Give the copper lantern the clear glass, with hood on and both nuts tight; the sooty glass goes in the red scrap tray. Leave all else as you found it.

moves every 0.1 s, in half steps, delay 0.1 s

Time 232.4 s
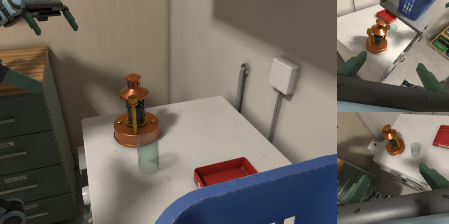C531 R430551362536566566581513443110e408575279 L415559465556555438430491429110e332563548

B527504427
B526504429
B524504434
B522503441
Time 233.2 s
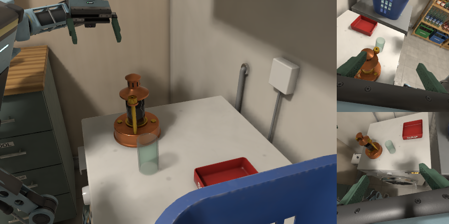C531 R427551339556566549556514418110e375575268 L448559440530556423410491458110e403563546

hold
hold
hold
hold
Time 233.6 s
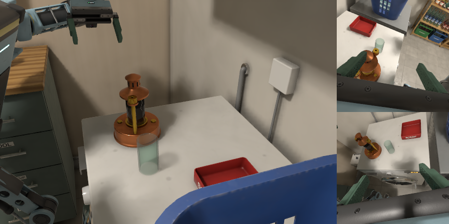C531 R426551338557566549555514418110e373575268 L449559439530555422409491459110e406563546

hold
R513512504513494504460 L510508496516514475460
R523526506526486508460 L519514491533528447460
R534536508534482508460 L526518485544536436460
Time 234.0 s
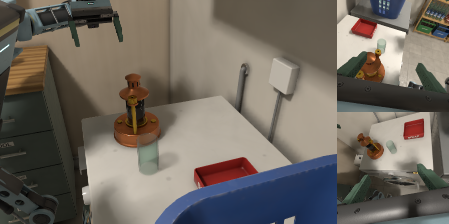C531 R428553339554564555557520420095e373577269 L450560439532558425406506465100e407563545

R539538514538480506460 L526518487548540435460
R543544525536478498460 L525518492550544436460
R547548538533478492473 L523518494552546438468e528478475
R554550554529476491500 L524518496553550444500
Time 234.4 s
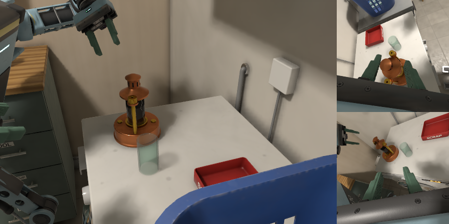C531 R437562343542547578568540439037e370592273 L456564436540567437417556507043e415561539

R556548563525474490500 L522516498554550448500
R548536565515478493500e527476491 L518512501548546459500
R539524560508482499500e537448481 L514510502541540468500
R532518555502486502500 L513510502538536473500
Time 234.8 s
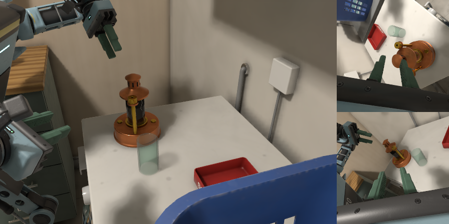C531 R448570356529532590579545459032e374594274 L460567436544574449451567555032e420557534

R523512549499494508500 L511508502533532480500
R513502538495500517500e538438487 L509504505526528485500
R508498533494504521500e540456495 L507504505522526488500
R508496533492506522500e548482506 L507504505522524488500
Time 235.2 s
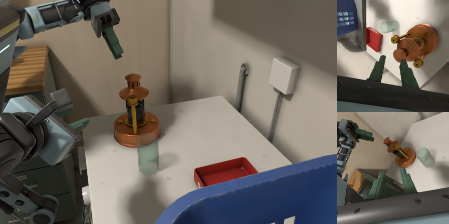C531 R452573367522536591577551462032e383581271 L462569437544579457476556579032e423554531

R508498533492506522500e553498513 L507506505525526490500
R506496533489512530500 L510506508530534489500
R502498536485520543500 L512508512537544490500
R500496536482528548500 L513506516543550490500
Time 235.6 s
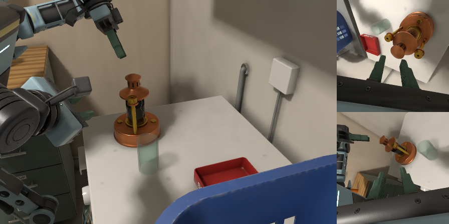C531 R453572374519547586561563452032e395580274 L464570438541584464500539592032e425552529

R502500536480536550500 L514508520546556494500
R502502536478542550500 L514508524545560502500
R502504534478546549500 L513510528542558511500
R504504532479550542500 L513512528537554516500
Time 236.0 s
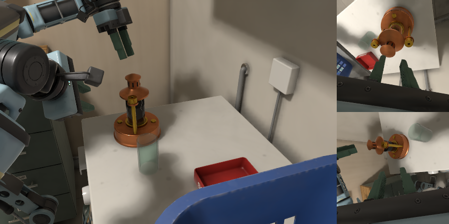C531 R453573383519567572519569430032e413577282 L467572443529593479541507591032e428548524

R504506532480554536500 L513518528532550523500
R503508530479556530500 L512524524527544528500
R505510528480558526500 L511526518523534524500e515490469
R507510527481558520500 L508522513515524518500e510488476
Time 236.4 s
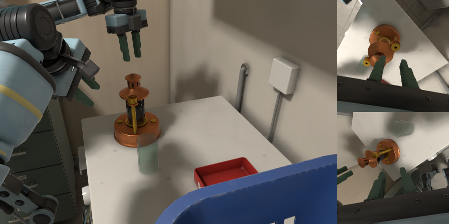C531 R454574389525583550472556422032e429570295 L470576449506600495570499572032e432547517

R504510526482558511500 L503510508508512509500e504492489
R504512526485556507500e546462563
R504510522488550502500e531448547 L500500500500498500500
R504504513492538499500e514438532
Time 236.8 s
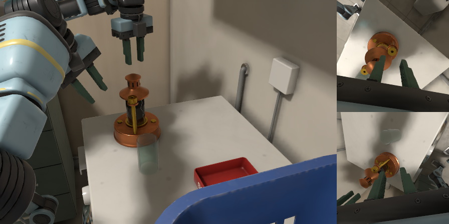C531 R455577395534590527437543436032e440562309 L471578450500600500575500566032e433546514

R501502506496520499500
hold
hold
hold
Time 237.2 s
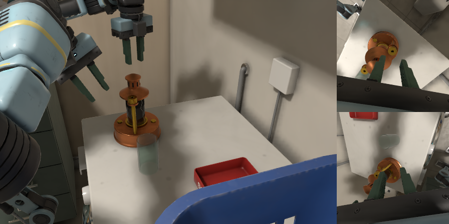C531 R455577396538591519429542443032e442554313 L471578450500600500575500566032e433545514

L498518500
L496538499500500498500
L498546498
L500546498
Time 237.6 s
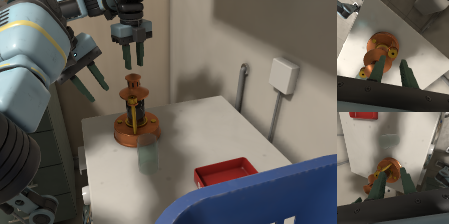C531 R455577396538591519429542443032e442554313 L470584450501600500575500566032e433547515

L500540500
L498536500
L498528500
L500520500500500500481
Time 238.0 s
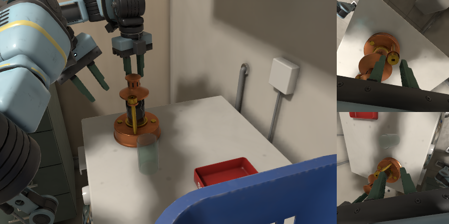C531 R455577396538591519429542443032e442554313 L470592450501600500575500566032e433552516

L502510500
hold
hold
L500502498500492500500
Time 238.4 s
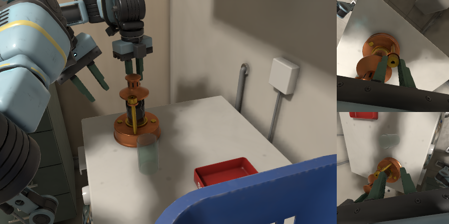C531 R455577396538591519429542443032e442554313 L470594450501600500575499566024e433554516

L500502498500450500500
L500502498500406500500
L500502498500386500500e497490505
L500502498500392500500
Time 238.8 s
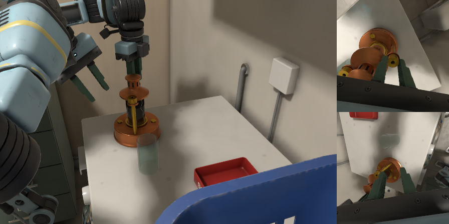C531 R455577396538591519429542443032e442554313 L470594450501600500537500593024e433553516

L500502498500432500500
L500502498500476500500
hold
hold
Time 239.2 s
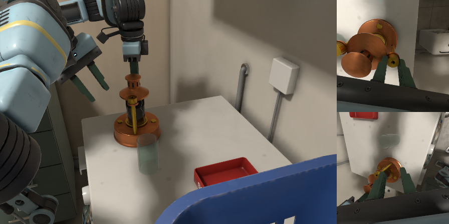C531 R455577396538591519429542443032e442554313 L470594450501600500496500600024e433552516

L500502498500452500500
L500502498500404502500
L500502498500386502500e500490498
L500502498500384500500
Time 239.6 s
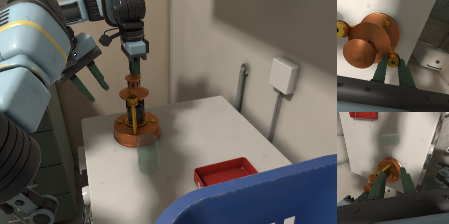C531 R455577396538591519429542443032e442554313 L470594450501600500452500588024e433552516

L500502498500382500500
L500502498500384500500
L500502498500384500500e498488500
L500502498500382500500
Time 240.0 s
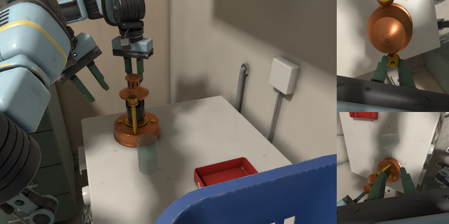C531 R455577396538591519429542443032e442554313 L470594450501600500402501519024e433550516

L500502498500382502500
L500502498500384502500
L500502498500384500500e498490500
L500502498500384500500
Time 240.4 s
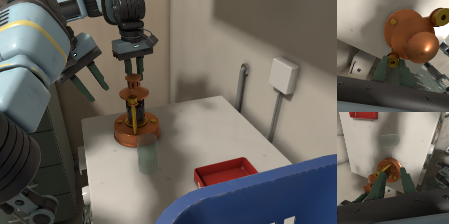C531 R455577396538591519429542443032e442554313 L470594450501600501423501436024e432548516

L500502498500382500500
L500502498500384500500e498484498
L500502498500386500500
L500502498500384500500
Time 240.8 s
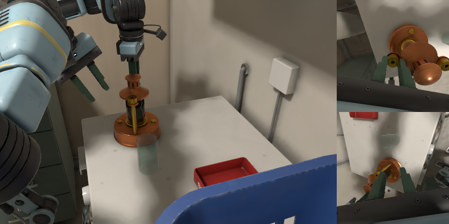C531 R455577396538591519429542443032e442554313 L470594450501600500500500400024e432545516

L500502498500384500500
L500502498500382500500
L500502498500384500500e498484498
L500502498500384500500
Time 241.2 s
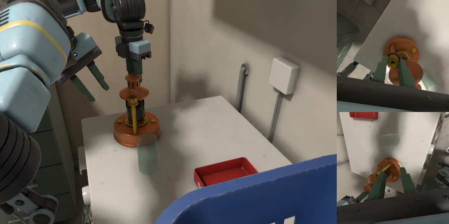C531 R455577396538591519429542443032e442554313 L470594450501600500577500437024e431543516

L500502498500384500500
L500502498500400500510
L500504498500480500507
L500502500500568500500e499506504
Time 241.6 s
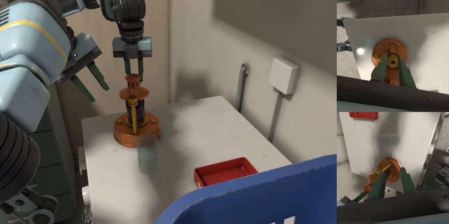C531 R455577396538591519429542443032e442554313 L470594450501600500600499505032e431540516

L500500502500610500500
L500498502500616500500
L502498500500616500500
L502500500500616500500e502508500
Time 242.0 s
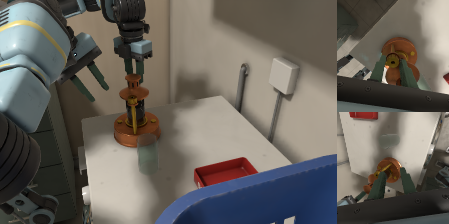C531 R455577396538591519429542443032e442554313 L470594450501600500574500433031e431542516

L500502500498618500500
L500500500498618500500
L500502500500618500500
L500500500500616498500
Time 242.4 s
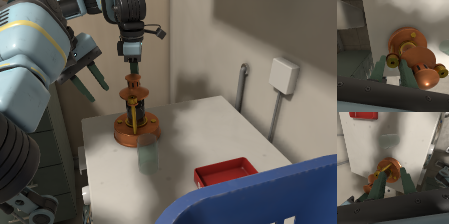C531 R455577396538591519429542443032e442554313 L471594450500600500495500400031e432545516

L500500500500616498500e500506502
L500500500500618500500
L500498500500616500500
L500500500500616500500
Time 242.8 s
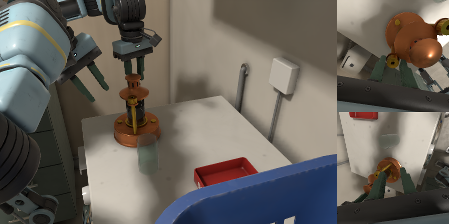C531 R455577396538591519429542443032e442554313 L470594450500600500420500440031e432547516

L500502500500616500500
L500502500500616500500e500508502
L500500500498616500500
L500498500500616500500
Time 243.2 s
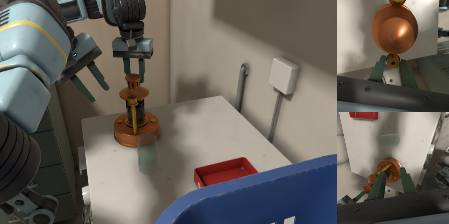C531 R455577396538591519429542443032e442554313 L471594450501600500403500524031e433549516

L500500500500616498500
L500502500500616500500e502504498
L500500502500618500500
L500498500500616500500
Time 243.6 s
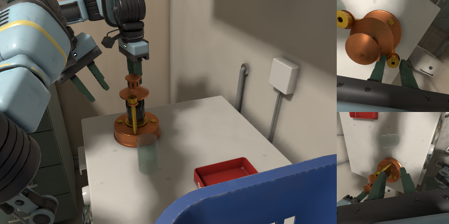C531 R455577396538591519429542443032e442554313 L471594450501600500457500590031e433551516

L500502500500616500500
L500500500500616500500
L500500500500616500500e502502498
L500500500500600500482
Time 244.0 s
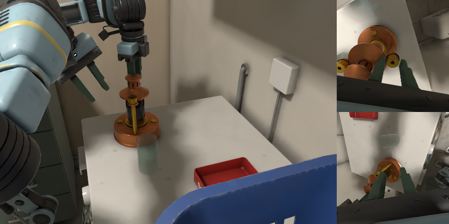C531 R455577396538591519429542443032e442554313 L471594450501600500542500591031e433553516

L500500500500518500500
L500500500500432500500
L500500500500392500500
L500500500500384500500e498486500
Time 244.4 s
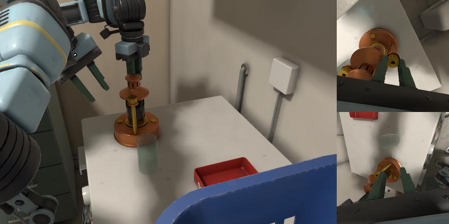C531 R455577396538591519429542443032e442554313 L471594450501600500537500593024e433553516

L500500500500384500500
L500500500500384500500
L500500500500382500500
L500500500500384502500
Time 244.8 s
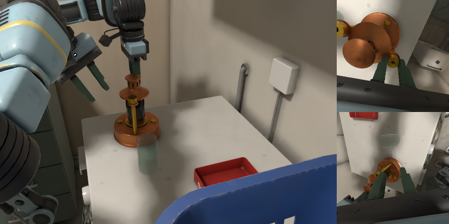C531 R455577396538591519429542443032e442554313 L471594450501600500451501587024e433551516

L500500500500384502500e500488498
L500500498500384500500
L500500498500384500500
L500500498500384502500
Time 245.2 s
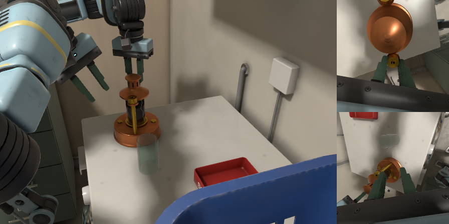C531 R455577396538591519429542443032e442554313 L470594450501600500402501519024e432550517

L500500498500384502500e498488500
L502500498500382502500
L502500498500382502500
L502500498500382500500
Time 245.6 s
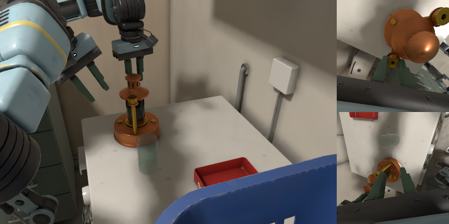C531 R455577396538591519429542443032e442554313 L470594450501600500423501436024e432547516

L502500498500384500500e496488503
L502500500500384500500
L502500500500384500500
L502502500500382500500e498486498
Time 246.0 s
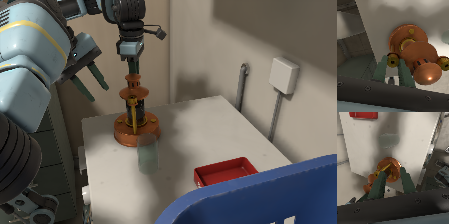C531 R455577396538591519429542443032e442554313 L470594450500600500500500400024e432545516

L502502500500384500500
L502502500500384500500
L502502500500384500500
L502502500500382500500e498486498
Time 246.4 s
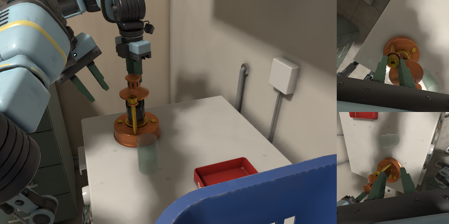C531 R455577396538591519429542443032e442554313 L470594450501600500577500436024e431543516

L502502500500384500500
L502502500500392500500
L500502500500432500500
L500502500500476500500
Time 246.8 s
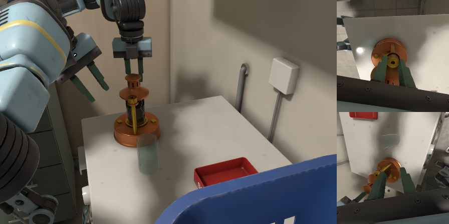C531 R455577396538591519429542443032e442553313 L470594450501600500599499512024e431540516

hold
hold
L500502500500550500510e500502500
L500502500500598500507
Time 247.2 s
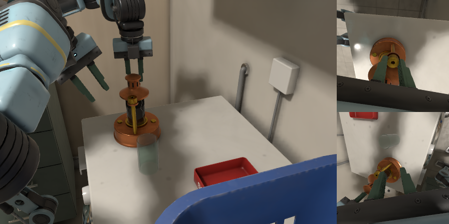C531 R455577396538591519429542443032e442553313 L470594450501600500599499512024e431540516

L500502500500616500500
L502498500500616500500
L500500502500616500500e502508500
L500500500500616500500
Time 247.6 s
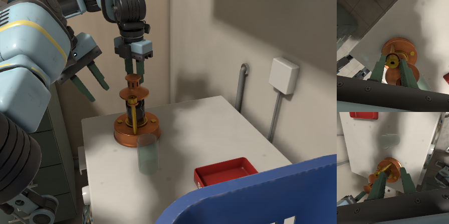C531 R455577396538591519429542443032e442554313 L471594450500600500574500433031e431543516

L500500500500616498500
L500502500500616500500
L500500500500616500500
L500500500498618500500
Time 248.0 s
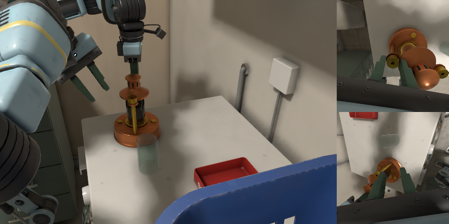C531 R455577396538591519429542443032e442554313 L471594450500600500495500400031e432545516

L500500500500618500500e500506502
L500500500500616500500
L500498498500616500500
L500500500500616498500
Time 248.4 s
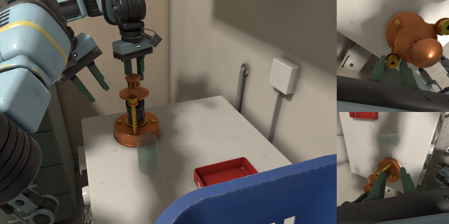C531 R455577396538591519429542443032e442554313 L470594450500600500420500440031e432547516

L500500500500616498500e500508502
L500500502500616500500
L500500500500616500500
L500502500500616500500e500504500
